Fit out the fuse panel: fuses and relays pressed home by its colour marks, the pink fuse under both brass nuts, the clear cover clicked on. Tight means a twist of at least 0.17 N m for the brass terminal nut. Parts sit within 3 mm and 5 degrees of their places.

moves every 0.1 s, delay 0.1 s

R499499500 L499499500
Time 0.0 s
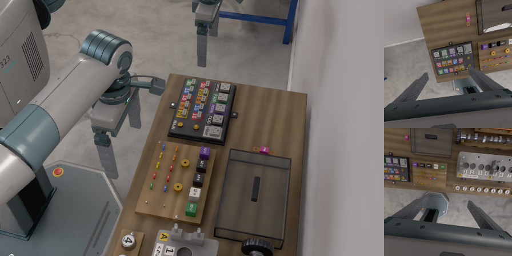C551 R464696395500600500473500404128e413642329 L513719504500600500473500404128e484664583

B503498495
B508492485
B512488478
B509490482
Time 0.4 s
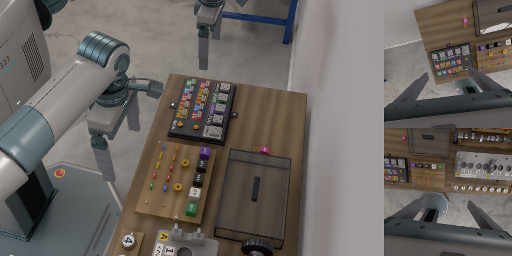C551 R463695391500600499470499405128e411642326 L515719498500600500470500405128e487664579

hold
hold
hold
hold
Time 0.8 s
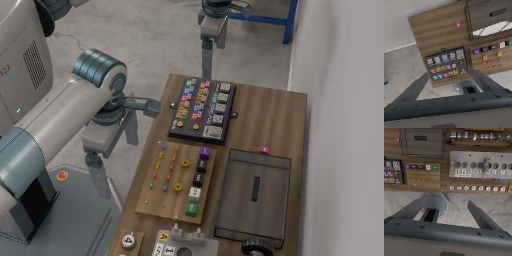C551 R462695384500600500468500405128e408642321 L516719491500600501468501405128e492664571

hold
hold
hold
hold
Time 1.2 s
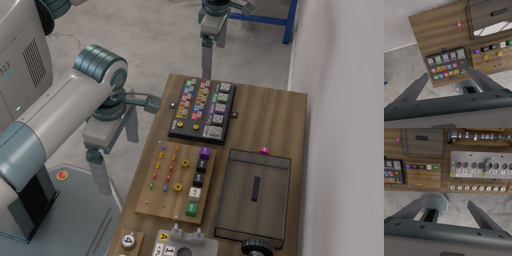C551 R463696385500600500468500405128e408642322 L517719491500600500468500405128e492664572

hold
hold
hold
hold
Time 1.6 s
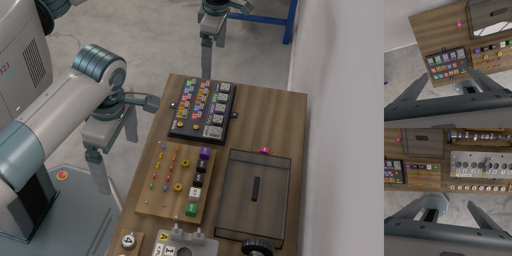C551 R463695385500600500468500405128e408642321 L516719491500600500468500405128e492664572

hold
R494499496 L495502494500493500460
R488499491 L491506487500486500460
R478499483 L485512475500476500460
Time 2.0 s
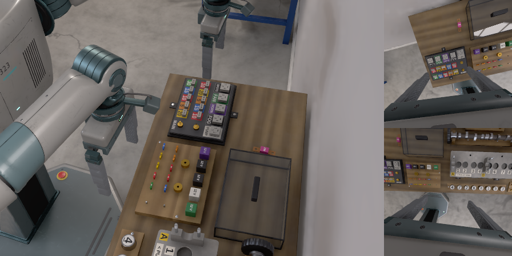C551 R462695385500600500468500405128e408642321 L516719490500600500471500404107e492664572

R469499475 L479518464500470500460
R460499467 L474523453500465500460
R454499462e449515475 L470526446500464500465e519500456
R450499459e443517475 L468528443499463500500e519501450
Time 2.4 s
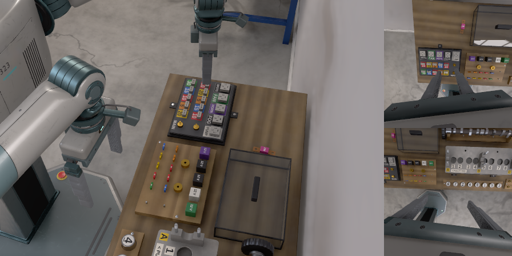C551 R453695377500600500468500405128e399645316 L510725479500600501503501400028e496665564

R449499458e441520477 L467529443499463500500e518502447
R450500460e443523480 L467530443499462500500e517506444
R453500463e446523483 L467532443499462500500e515508441
R459500468 L468534444499462501500e513512440
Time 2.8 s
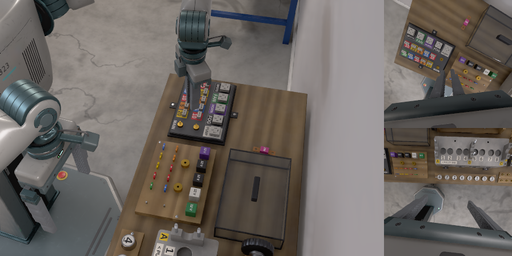C551 R437695363501600500468500405128e380651308 L500735461500600500542500409018e502665548

R465499473 L469537446499463500500e510513438
R473499480 L471539450500463500500
R481499486 L474541455500463500500
R488499492 L479540464499462500500
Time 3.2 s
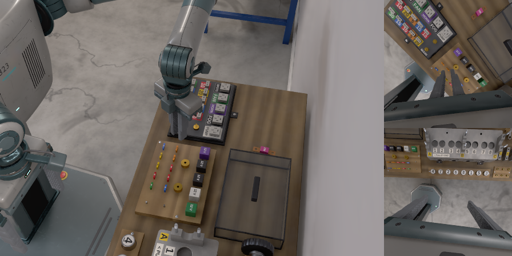C551 R427696354500600500468501405128e366657304 L491747444500600501575500434018e505668529

L484539474499463500500
L490532484499467500500
L494524492499473500500
L497514497499482500500
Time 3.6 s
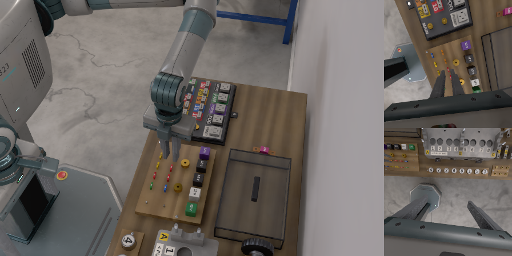C551 R425696353500600500468500405128e363659304 L486759435500600501594500467018e506675516

hold
L499502500
hold
hold
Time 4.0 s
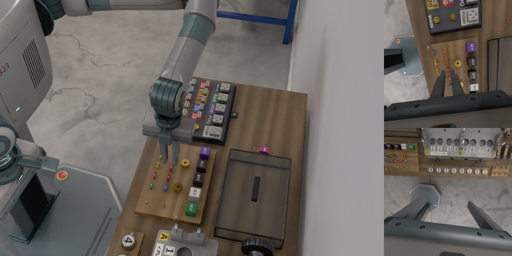C551 R425696353500600500468500405128e363659304 L486761434500600500598500478018e506678515

hold
hold
hold
R499498503 L499498503
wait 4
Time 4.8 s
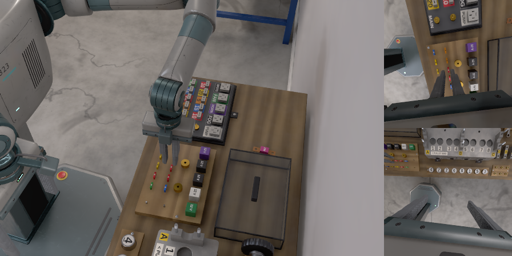C551 R425695353500600500468500405128e363659304 L486761435500600500598500478018e506678516

L500504500
L501509500
L500517500
L500522501
L500522501
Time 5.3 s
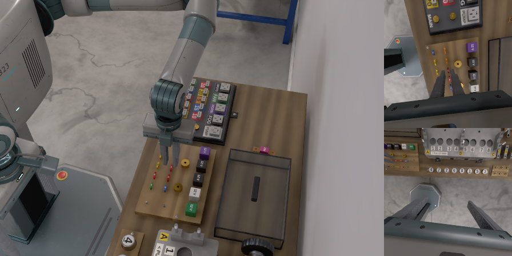C551 R425695353500600500468500405128e363659304 L486764434500600500598500478018e507679515

L500518501
hold
L499505501
hold
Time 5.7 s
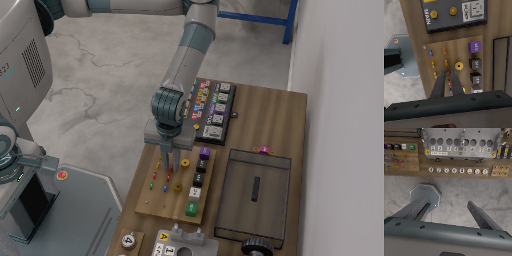C551 R425695353500600500468500405128e363659304 L486770434500600500598500478018e507683515

hold
L499499501500500500483
hold
hold
